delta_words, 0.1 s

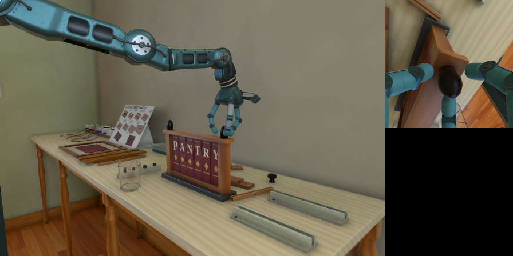R 106 127 890, -18 98 -12, -81 -21 -54, 43, tips 0 -30 152, 26 15 152, -26 15 152. Base. Camera 364, 0 13 99, 100 2 0

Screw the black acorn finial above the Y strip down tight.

R up 6 open 1t500500499i500500501m500500500 B500500500
